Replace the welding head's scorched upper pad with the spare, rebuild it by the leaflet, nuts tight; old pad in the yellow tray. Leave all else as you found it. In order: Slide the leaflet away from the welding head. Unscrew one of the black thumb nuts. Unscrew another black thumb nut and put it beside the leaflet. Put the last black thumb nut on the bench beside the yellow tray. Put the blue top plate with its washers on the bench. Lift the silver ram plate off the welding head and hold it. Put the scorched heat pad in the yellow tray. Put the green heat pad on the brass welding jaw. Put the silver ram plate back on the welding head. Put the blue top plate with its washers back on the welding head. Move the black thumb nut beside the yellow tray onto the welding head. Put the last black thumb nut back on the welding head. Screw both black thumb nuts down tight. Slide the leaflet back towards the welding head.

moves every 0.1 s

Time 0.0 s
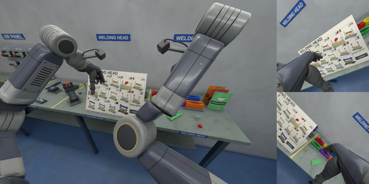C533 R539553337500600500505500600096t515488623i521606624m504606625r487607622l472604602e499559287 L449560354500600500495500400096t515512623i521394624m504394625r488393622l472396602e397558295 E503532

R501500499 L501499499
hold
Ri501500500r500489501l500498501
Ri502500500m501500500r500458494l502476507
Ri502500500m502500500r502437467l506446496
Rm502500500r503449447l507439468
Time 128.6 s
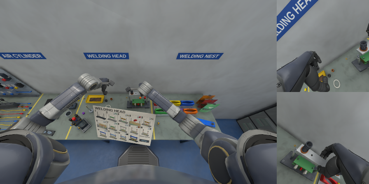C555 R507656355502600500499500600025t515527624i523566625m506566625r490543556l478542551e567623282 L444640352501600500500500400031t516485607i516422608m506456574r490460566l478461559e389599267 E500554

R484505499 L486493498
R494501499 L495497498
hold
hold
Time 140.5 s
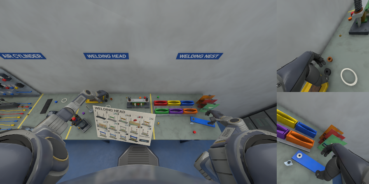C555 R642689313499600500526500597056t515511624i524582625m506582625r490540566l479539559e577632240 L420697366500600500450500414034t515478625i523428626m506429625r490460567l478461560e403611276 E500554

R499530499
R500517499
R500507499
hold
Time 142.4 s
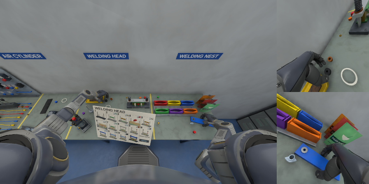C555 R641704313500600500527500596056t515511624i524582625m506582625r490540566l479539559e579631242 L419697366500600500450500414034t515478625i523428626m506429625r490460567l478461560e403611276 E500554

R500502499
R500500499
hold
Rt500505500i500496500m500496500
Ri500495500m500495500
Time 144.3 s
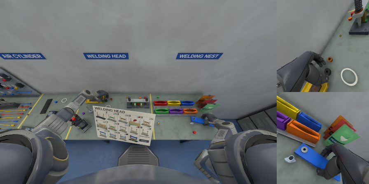C555 R641701313500600500527500596039t515520624i523573625m506573625r491540560l479539554e578632241 L419697366500600500450500414034t515478625i523428626m506429625r490460567l478461560e403611276 E500554

R500467499r500501497l500501498e499501494
R500459499
R499452499
R499447499r499501499l500501499
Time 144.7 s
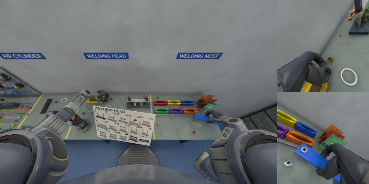C555 R641684313500600500527500596039t515520624i523573625m506573625r491541557l479540552e577632239 L419697366500600500450500414034t515478625i523428626m506429625r490460567l478461560e403611276 E500554

R498447500
R492451502
R484457504500499500500r500501499l500501499
R474467507500498500500
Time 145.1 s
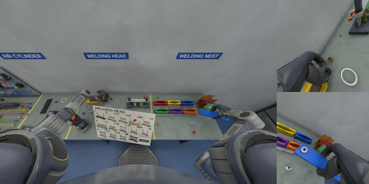C555 R638663314500600500526500596039t515520624i523573625m506573625r490542557l478541552e577632240 L419697366500600500450500414034t515478625i523428626m506429625r490460567l478461560e403611276 E500554

R464478510500498501500e490503499
R456488512500498501500
R452494513500497500500
R449498515500497500500
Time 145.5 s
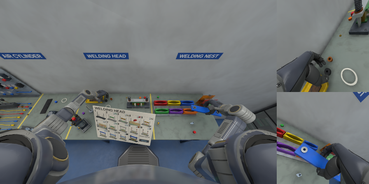C555 R620657320500600500523500597039t515520624i523573625m506573625r490542556l478542551e570634240 L419697366500600500450500414034t515478625i523428626m506429625r490460567l478461560e403611276 E500554

R449499514500497500500
R449499514500497500500
R450498514500497501500 L500499498
R450498514501497501500
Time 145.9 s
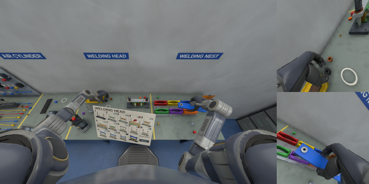C555 R597656326500600500519500598039t515520624i523573625m506573625r490542556l478542551e559636240 L419697366500600500450500414034t515478625i523428626m506429625r490460567l478461560e403611275 E500554

R450499514501497500500
R450499514500497500500
R450499514500497500500
R450499514500497500500
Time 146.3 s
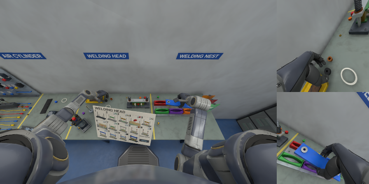C555 R575656333500600500514500599039t515520624i523573625m506573625r490542556l478542551e555636238 L420697366500600500450500414034t515478625i523428626m506429625r490460567l478461560e403611275 E500554

R450499514500497501500t500521495m500489497r500501500
R451499514500497501500e523499510
R451499514e529497517
R451498514501498500500e531495525
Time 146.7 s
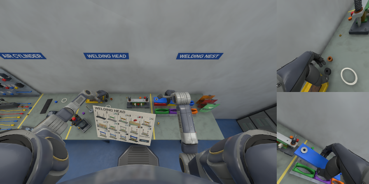C555 R553657340500600500510500599039t514520624i523573625m506574625r490543556l478542551e563635243 L419697366500600500450500414034t515478625i523428626m506429625r490460567l478461560e403611275 E500554

R450498514501497500500e529493534
R451499513500497501500
R451499514500497501500
R450498514500497501500 L500499499
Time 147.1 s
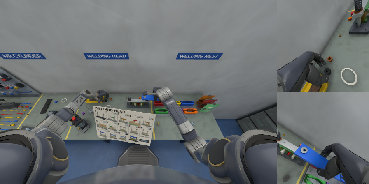C555 R530657347500600500506500600039t514520624i523573625m506574625r490543556l478542551e572632259 L419697365500600500450500414034t515478625i523428626m506429625r490460567l478461560e403611275 E500554

R450498514500497501500
R451498513501498501500
R454498512501498501500e486484540
R463499509501498500500
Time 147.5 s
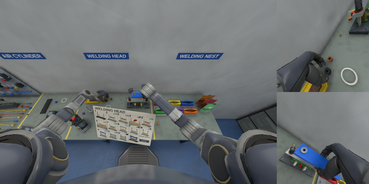C555 R509657353500600500502500600039t514520624i523573625m506574625r490543556l478542551e568625278 L420697365500600500450500414034t515478625i523428626m506429625r490460567l478461560e403611275 E500554

R474501507501498500500
R485505503
R495507501
R500505499
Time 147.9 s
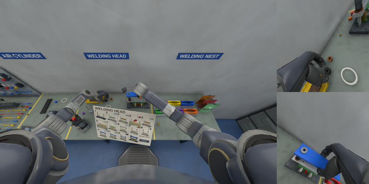C555 R501659355500600500500500600039t514520624i523573625m506574625r490543556l478542551e564623283 L420697365500600500450500414034t515478625i523428626m506429625r490460567l478461560e404611275 E500554

hold
Rt503521495
hold
hold
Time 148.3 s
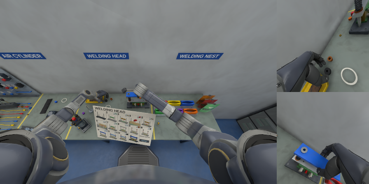C555 R500660355500600501500499600039t515520624i523573625m506573625r490543556l478542551e564623283 L420697365500600500450500414034t515478625i524428626m506429625r490460567l478461560e403611275 E500554

hold
hold
R502498498
hold
hold
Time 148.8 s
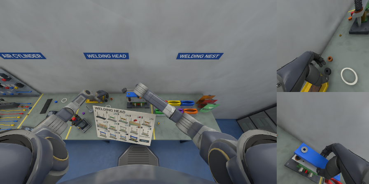C555 R501660355500600501500499600039t515520624i523573625m506573625r490543556l478542551e564623283 L420697365500600500450500414034t515478625i523428626m506429625r490460567l478461560e403611275 E500554

hold
R501501500
R501504500500500499500
R501506499
R501507499
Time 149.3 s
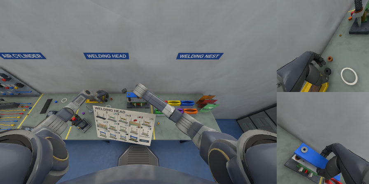C555 R501662355501600500500500600039t515520624i523573625m506573625r490543556l478542551e564623282 L420697365500600500450500414034t515478625i523428626m506429625r490460567l478461560e403611275 E500554

R502508498
R501508499
R501508499
R501507499
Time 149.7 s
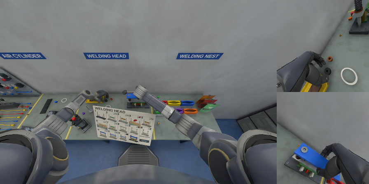C555 R501666355501600500500500600039t515520624i523573625m506573625r490543556l478542551e564624281 L420697365500600500450500414034t515478625i523428626m506429625r490460567l478461560e403611275 E500554

R501507499
R501506499
R501505499
R501504499t500516497i500492499m500491498
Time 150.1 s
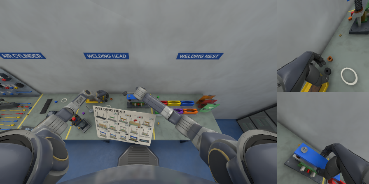C555 R501669355501600500500500600039t515520624i523573625m506573625r490543556l478542551e564625280 L420697365500600500450500414034t515478625i523428626m506429625r490460567l478461560e403611275 E500554

R501502498t500505499i500497499m500497499
Rt500499500i500501500m500501500
Rt500498500i500502500m500502500
Rt500497500i500503500m500503500
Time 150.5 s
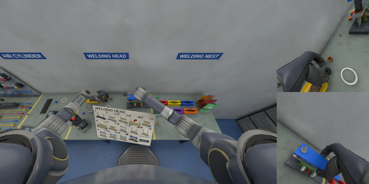C555 R501670355501600501500499600043t515517624i524575625m507575626r490543556l478542551e563625280 L420697365500600500450500414034t515478625i523428626m506429625r490460567l478461560e403611275 E500554

Rt500496500i500504500m500504500
Rt500495500i500505500m500505500r500498503l501498502
Rt500497500r500497504l500499503
Rr500498507l501498506
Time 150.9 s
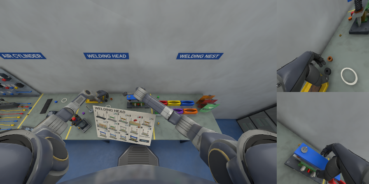C555 R501670355501600500500500600052t515513624i524580625m507580626r490541558l478541553e563625280 L420697365500600500450500414034t515478625i523428626m506429625r490460567l478461560e403611275 E500554

Rl500499503
R501498499r500499503l501498503
R501493499r500500502l500499503
R501487499t500505500i500496500m500495500r500500503l500500503
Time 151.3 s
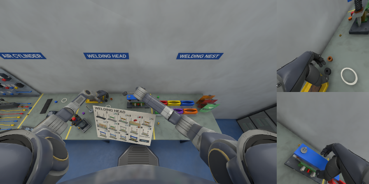C555 R501668355501600500500500600053t515513624i524580625m507581626r490540564l479539558e564625280 L420697365500600500450500414034t515478625i523428626m506429625r490460567l478461560e403611275 E500554

R502480499500499500500i500495500m500494500e503494508
R502475499t500505500i500495500m500494500
R502477497500496500500t500504500i500495500m500495500
R503482495500493500500t500504500i500495500
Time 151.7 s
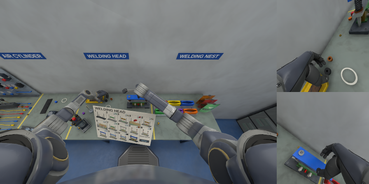C555 R501659355501600501496499600040t515519624i524574625m507573626r490540566l478539559e565623283 L420697365500600500450500414034t515478625i523428626m506429625r490460567l478461560e404611275 E500554

R505492493500489500500t500504500
R506501491500485500500m500497499
R507505490500483500500t501509498i499495499m500495498r500500498l501500499
R507506489499482500500t500501500i499500500m499500500r499500500l501500500
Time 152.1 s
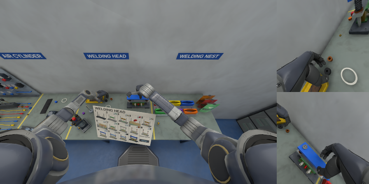C555 R503659351501600501473500596028t515525624i523569625m506569624r490540565l479539559e570625278 L420697365500600500450500414034t515478625i523428626m506429625r490460567l478461560e403611275 E500554

R506506489499482501500i500501500m500502500e514502489
R506506489500482501500m500503501r500500501l500500501e514501490
R507506489501482500500
R507506489500482500500
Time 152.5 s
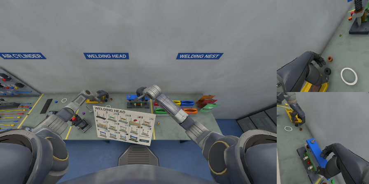C555 R506662347501600501451500587033t515523624i524571625m506572625r490540566l479539560e576626272 L420697365500600500450500414034t515478625i523428626m506429625r490460567l478461560e403611275 E500554

R506506489500482500500
R507506490500482500500
R507506490500482500500
R507506490500482500500
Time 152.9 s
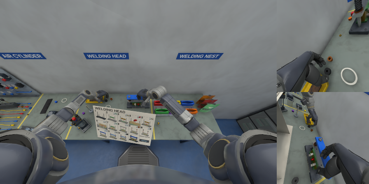C555 R508665343500600501429500570034t515523624i524571625m506572625r490540566l479539560e580626270 L419697366500600500450500414034t515478625i523428626m506429625r490460567l478461560e403611275 E500554

R507506489500482500500
R506506489499481500500e512492505
R506506489499481500500e512491507
R507505490500482500500
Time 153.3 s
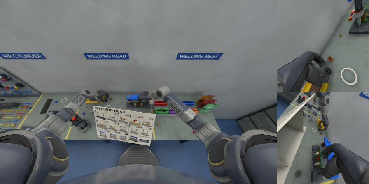C555 R511668338500600500410500544034t515523624i524571625m506572625r490540566l479539560e585623270 L419697366500600500450500414034t515478625i523428626m506429625r490460567l478461560e403611275 E500554

R507506489500482500500
R507506489500482500500
R506506489500482500500
R506506490500482500500
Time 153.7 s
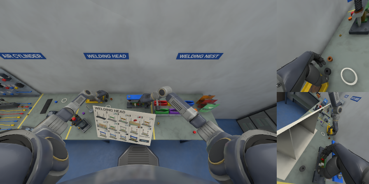C555 R513671334500600501402500518034t515523624i524571625m506572625r490540566l479539560e588621272 L419697366500600500450500414034t515478625i523428626m506429625r490460567l478461560e403611275 E500554

R506506490500482500500
R506506489500482500500
R506508489499482500500
R506513490499482500500
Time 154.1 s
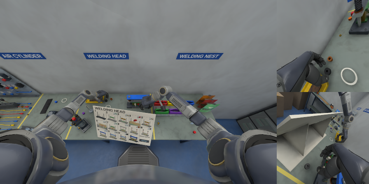C555 R516674330500600500400500490034t515523624i524571625m506572625r490540566l479539560e588619274 L419697365500600500450500414034t515478625i523428626m506429625r490460567l478461560e403611275 E500554

R506524491500485500500e497498508
R505534492500488500500e493501506
R503539495500492500500e488504505
R501540497e486505503
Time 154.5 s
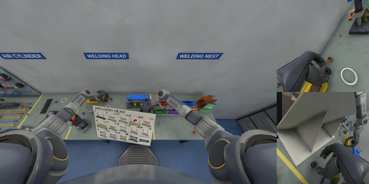C555 R517690327500600500403500475034t515523624i524571625m506572625r490540566l479539560e585619277 L419697365500600500450500414034t515478625i523428626m506429625r490460567l478461560e403611275 E500554

R501530498500499500500
R501518499
R500508499501500500500
hold
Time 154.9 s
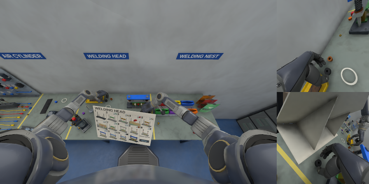C555 R518697327500600500403500474034t515523624i524571625m506572625r490540566l479539560e582621277 L419697365500600500450500414034t515478625i523428626m506429625r490460567l478461560e403611275 E500554

hold
hold
R500504499 L500504500
R499510500 L500509500
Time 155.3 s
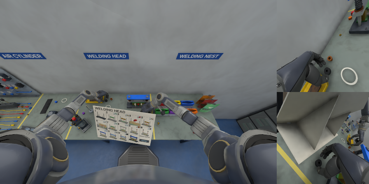C555 R517699327500600500403500474034t515523624i524571625m506572625r490540566l479539560e581621277 L419699366500600500450500414034t515478625i523428626m506429625r490460567l478461560e404611276 E500554

R499514500 L501513500
R500514500 L501514500
R500510499 L501510499
R500506498 L501505498
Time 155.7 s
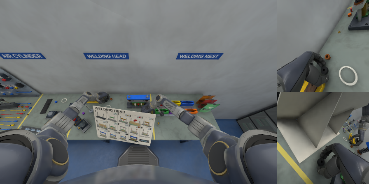C555 R517704327500600500403500474034t515523624i524571625m506572625r490540566l479539560e578622278 L419704366500600500450500414034t515478625i523428626m506429625r490460567l478461560e409613278 E500554

L500502499
R501500499
hold
Rt500505500i500496500m500496500 Lt500495500i500505500m500505500
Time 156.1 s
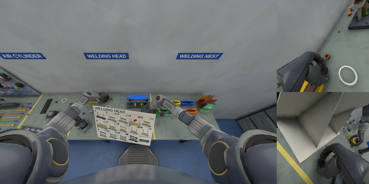C555 R517704328500600500403500474034t515523624i524571625m506572625r490540566l479539560e578622278 L419705366500600500450500414034t515478625i523429626m506429625r490460567l478461560e410613279 E500554

Ri500495500m500495500 Lt500494500i500506500
Rt500505500m500495500 Lt500494500i500506500m500505500
Rt500504500i500495500m500495500 L501498498t500494500i500506500m500505500
Rt500504500i500495500m500495500 Lt500494500i500506500m500505500
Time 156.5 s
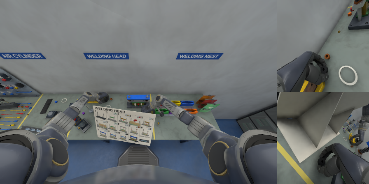C555 R517704328500600500403500474023t515528625i524565626m506566626r490540566l479539560e578622278 L419704366500600500450500414023t515473625i524435626m506435626r490460567l478461560e409613279 E500554

Rt500499500i500498500m500497500 Lt500498499i500502499m500501499
Rt501507498i499498499m500498499r500500499l500500499 Lt501491497i499504498m500503498r500500498l501500499
Rt501514496i499496498m500496497r500500497l500500497 Lt502484495i499507497m500506497r500500497l501500497
R500499499t502519495i499493498m500493497 Lt502481494i499509497m500508497
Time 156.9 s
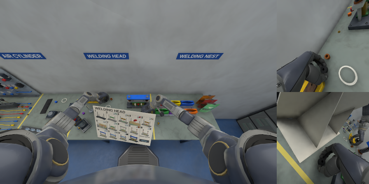C555 R517704328500600500403500474021t515529624i523565625m506565625r490540565l479539559e578622278 L419704366500600500450500414021t515472624i524436625m506436625r490460565l479461558e409613279 E500554

R500494499t501517495r500500497l501500497 L501493499r500500497l501499497
R501487499i499492498m499492497r500500497l501501498 L501487499t502483495i498510497r500500497l501499497
R501481498m499491497l501501498 L500480499r500500497e485492495
R500475498r500500497l500500498 L500474499r500500497l500500498e482489494
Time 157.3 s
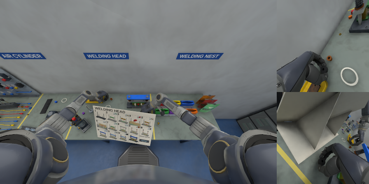C555 R517698327500600500403500474020t515530624i524565625m506565625r490540561l479540555e580622277 L419698366500600500450500414020t515471624i524436625m506436625r490460561l479460554e405611277 E500554

R500464499l500500498e514492502 L500464499e478485492
R501454500r500501497l500500498 L501455498r500499497l500500498e475481491
R501449499 L501449498e475477492
R501448501r500501498l500501498 L502446498e478475494
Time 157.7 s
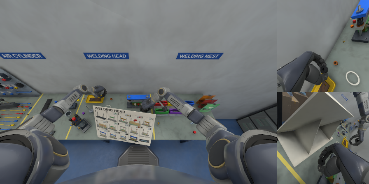C555 R517678328500600500403500474020t515530624i524565625m506565625r490541558l479540553e587618277 L419678366500600500450500414020t515471624i524436625m506436625r490459558l479460552e394603272 E500554

R502452508499499500500 L504447498500502500500r500499498l500499499e481475497
R503458517499498500500i499491498r499501498 L508450498500505500500e486478500
R504469529500497500500 L514461497500509500500e492483504
R505479539500497500500 L520473496500512500500r499499499l500499499
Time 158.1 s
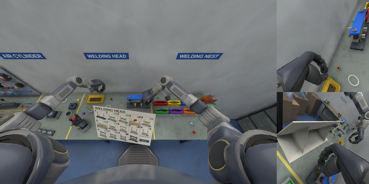C555 R518662338500600500404500471020t515530624i524565626m506565625r490542556l478541551e589610286 L424659365499600501441500419020t515471624i524436625m506436625r490458556l478459551e388594271 E500554

R505488543500497500500 L525485495499516499500
R505495542500497500500 L528493495499518499500
R504498531500497500500 L529498494500518500500
R503498518 L529499494500519500500
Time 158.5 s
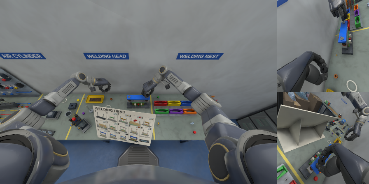C555 R520659354500600499406500467020t515530624i524564626m506565625r490542556l478541551e580602299 L436657363500600500422500437020t515471624i524436625m506436625r490458556l478458551e390593275 E500554

R502499507 L529499493500519500500e510500517
R502500500501500500500i498491497r500501499l500501499 L529498493500518500500e510498517
R502500498 L529498493500518500500e512499518
L530499494500518500500e514500519
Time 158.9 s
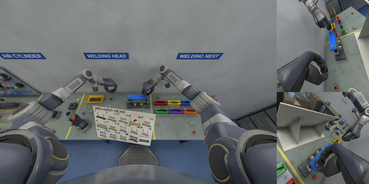C555 R520659355500600500406500467020t515530624i524564625m506564625r490542555l478542551e579601300 L448656361500600500407500462020t515471624i524436625m506436625r490458556l478458551e394593282 E500554

L529500495500518500500e516500519
L529500495500518499500e517499520
L529500494500519499500
L529499493500519500500
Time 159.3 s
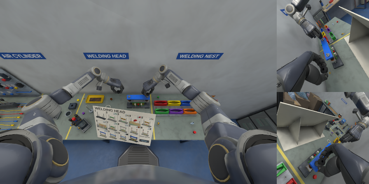C555 R520659355500600500406500467020t515530624i524564625m506564625r490543555l478542550e579601300 L461656358500600500400500490020t515471624i524436625m506436625r490458556l478458551e400593290 E500554

L529498493500518500500
L528499494500518500500
L528500494500518500500
L528499494500518500500
